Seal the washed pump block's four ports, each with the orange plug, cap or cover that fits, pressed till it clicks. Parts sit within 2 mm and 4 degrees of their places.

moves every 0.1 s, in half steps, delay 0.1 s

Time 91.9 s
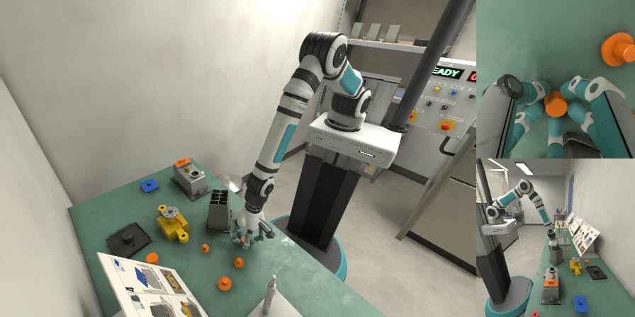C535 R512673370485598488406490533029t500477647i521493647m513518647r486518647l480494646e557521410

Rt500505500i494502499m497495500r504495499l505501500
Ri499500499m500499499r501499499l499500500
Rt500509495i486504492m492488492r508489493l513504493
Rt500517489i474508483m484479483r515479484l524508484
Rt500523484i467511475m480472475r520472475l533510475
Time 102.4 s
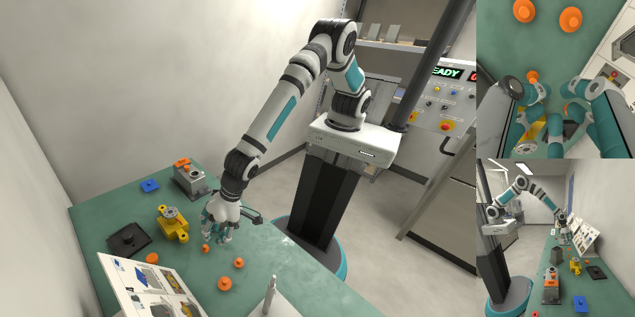C535 R488641349473595487408470476027t500478646i521493646m513517646r487518646l480493647e562515411

R534554434497486503500
R526552450497492501500
R516544472
R508534490
R502516501
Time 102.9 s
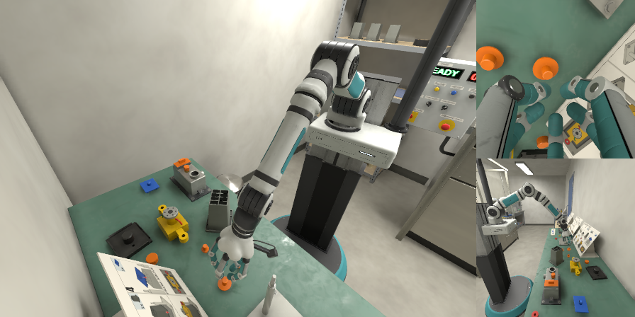C535 R496655332473595483412468465027t500478646i521493646m513517646r487518646l480493647e563527400

hold
R499498504
hold
R499498502
hold
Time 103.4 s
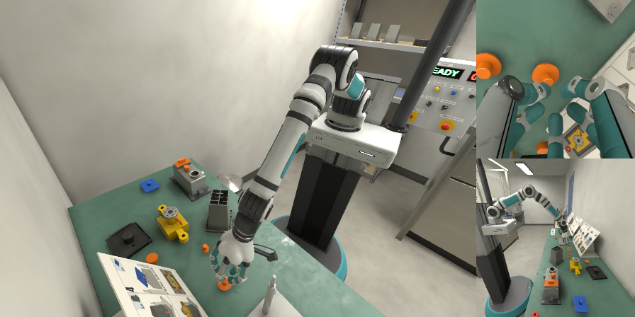C535 R497657332473595483412468465027t500478646i521493646m513517646r487518646l480493647e562528399

hold
R499496504
hold
R499498504
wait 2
R499516502
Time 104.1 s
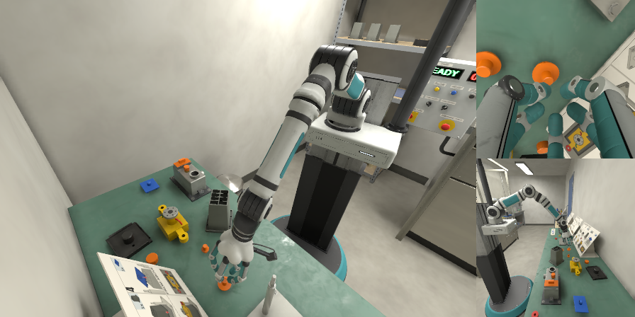C535 R496657332473595483412468465027t500478646i521493646m513517646r487518646l480493647e562528399

R499534502
R501544504
R501540504499500502500t500501500i499501500m499499500r501499500l502501500
R501532504t500505500i496502500m497496500r503496500l505502500
R501522503
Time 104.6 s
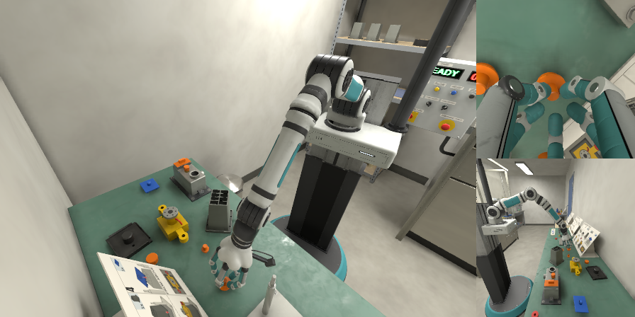C535 R496666332473595483412468465027t500478646i521493646m513517647r487517646l480493647e560534397

R499510502t500505500i496501500m497496500r503496500l505502500
Rt500505500i496501500m497496500r503496500l506502500
Rt500504500i496501500m497496500r503496500l506502500
R501500503t500505500i495501500r503496500l506502499
Rt500499500i495501500m500500499r500500499l501500499
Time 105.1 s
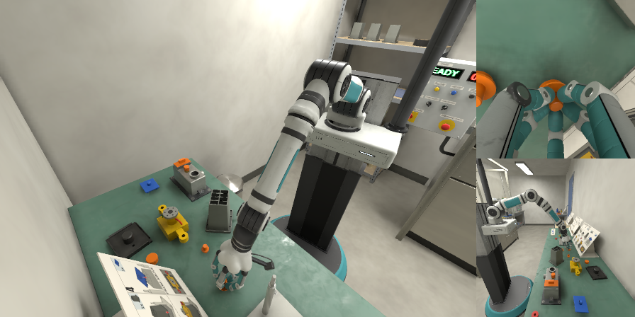C535 R496669332472594483412468466015t500485647i515495647m509513647r491513647l486496648e560536397

Rt500502499i498500499m497497498r502497498l504501498
Rt500510494i487504492m490486491r510486491l517505490
Rt500519488i477508482m483476481r517477481l528509480
R501496503t500524483i470510475m479471473r520472473l534511472
R501482503t500523484r519473474
R498464506t500518489i477508483m483478481r515478482l527509480
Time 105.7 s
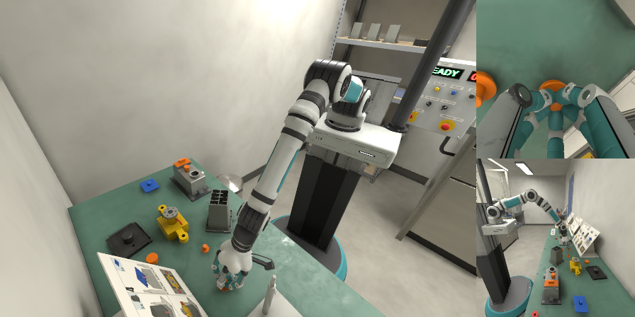C535 R496669332472594483412468465011t500487646i512496646m508511647r492511647l488496647e560536397

R494446517t500516490i479508485m485480483r514480484l525508482
R491434531
R486424546500504500500
R481420561501508498500
R477422570501510498500t500517490i477508484m484478482r515479483l526509481
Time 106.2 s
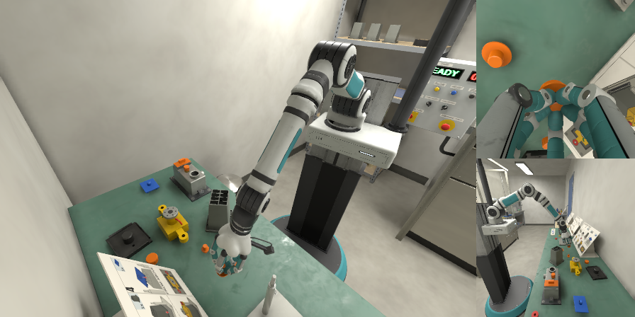C535 R494655338472594483412467466011t500487646i512496646m508511647r492511646l488496647e562524403

R477426572502512501500t500520488i475509481m482476479r517477480l529510478
R475430576502514501500t500522485i472510477m480474475r519474476l532511474
R473434577500516500500t500523484i471511476m480473474r519473475l533511473
R473440584501518498500
R472446586503518499500
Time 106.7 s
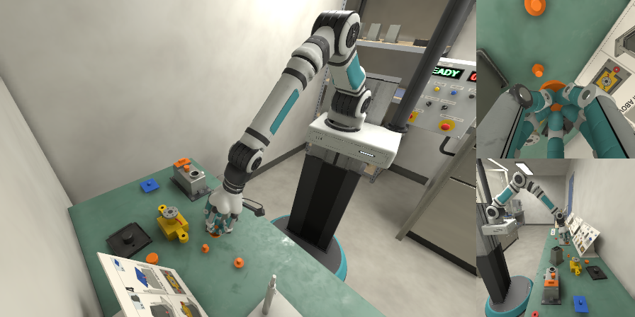C535 R487635358470594486408468477010t500488646i512496646m508511647r492511646l489496647e564509416

R469454589502516501500t500520486i473510479m481475477r518476478l530510476
R469464593500516500500t500519488i475509481m482476479r517477480l529509479
R468476597500516500500t500517490i478508484m484478482r515479483l526508482
R465486598500518500500t500516490i479508485m485479483r514480484l525508483
R465496598502518501500l525508482
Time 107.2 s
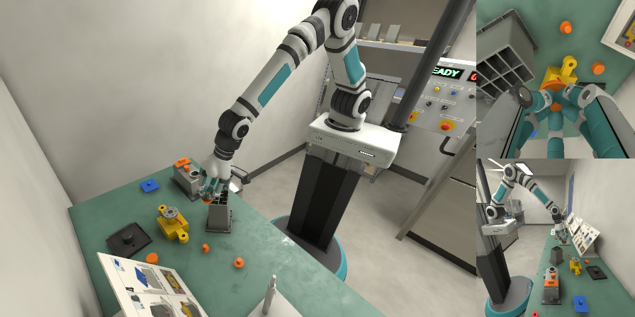C535 R479624382469595491406468492010t500488646i512496646m508511647r492511646l488496647e566501429

R465502598502516501500
R465508598500516500500t500517489i478509484m484478482r515479483l526509481
R465510598500516500500t500516490i479508485m485479483r514480484l525508482
R466514596502516501500
R466520596502514501500
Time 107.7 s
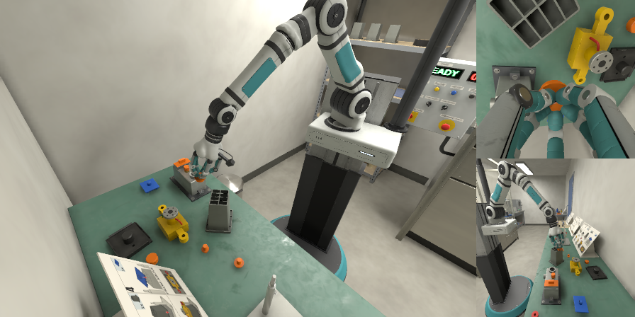C535 R469626409468595496405468507010t500487646i512496646m508511647r492511646l488496647e561500439

R467526594500510500500t500518489i478509484m484478482r515479483l526509481
R467528592500508500500t500516490i479508485m485479483r515480484l525509482
R472532579
R479536560
R488534534l525508482
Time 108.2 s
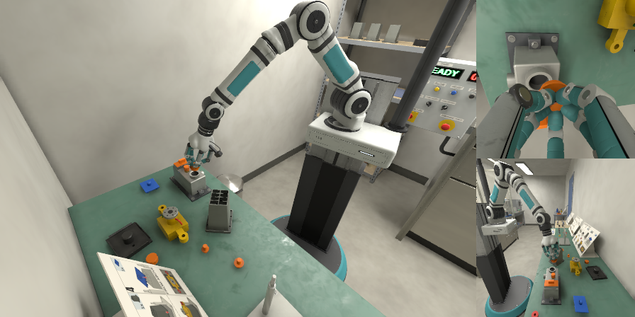C535 R459633433468595499406469515011t500487646i512496646m508511647r492511647l488496647e553505448

R497528514
R503514503i479509485
hold
R504496501500502500500
hold
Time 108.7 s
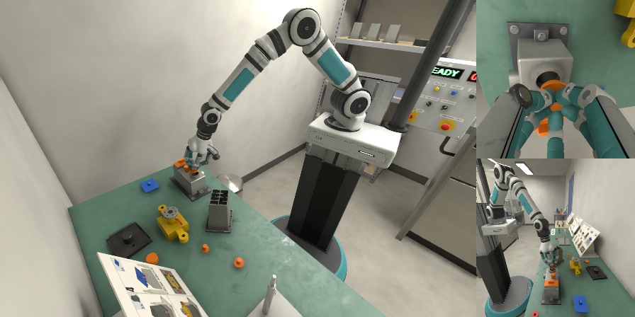C535 R457639438468595499406469515011t500487646i512496646m508511647r492511647l488496647e550509449

hold
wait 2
R504498499
hold
R504498499
hold
